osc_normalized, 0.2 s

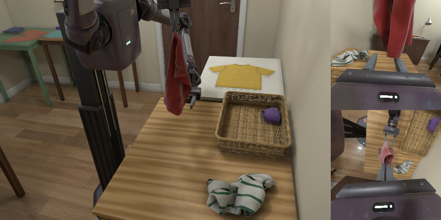R 345 -63 541, 0 0 -100, 95 31 0, 2. L 360 -34 199, 5 -100 -5, -100 -5 0, 50. Base. Camera 621 -984 820, -29 79 -54, 95 30 -8

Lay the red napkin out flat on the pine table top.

[0.000, -0.002, 0.000, 0.000, 0.000, 0.000, 1.00, 0.004, -0.127, -0.004, 0.000, 0.000, 0.000, 0.10, 0.000, 0.000, 0.000]
